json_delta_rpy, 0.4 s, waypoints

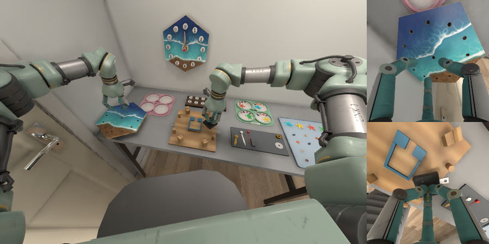R 491 -213 95, 0 0 -100, -25 -97 0, 1, tips 0 -9 146, 8 4 146, -7 4 146. L 636 252 127, 10 16 -98, -50 -84 -19, 48, tips 0 32 147, 27 -16 147, -28 -16 147. Base. Camera 104 -12 560, 64 -10 -76, -15 -99 0

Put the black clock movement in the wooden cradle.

{"right": {"position": {"x": 26.3, "y": 71.1, "z": -7.2}, "rotation": {"roll": -0.1, "pitch": -0.2, "yaw": 41.2}, "grip": 0.05, "thumb": {"thumb_x": 0.0, "thumb_y": 14.2, "thumb_z": -8.2}, "index": {"index_x": -19.9, "index_y": -11.0, "index_z": -13.9}, "middle": {"middle_x": 19.8, "middle_y": -11.8, "middle_z": -14.7}}, "left": {"position": {"x": 0.0, "y": 0.6, "z": -0.1}, "thumb": {"thumb_x": 0.0, "thumb_y": 0.0, "thumb_z": 0.1}, "index": {"index_x": 0.3, "index_y": -0.3, "index_z": 0.1}, "middle": {"middle_x": -0.3, "middle_y": 0.3, "middle_z": 0.2}}}
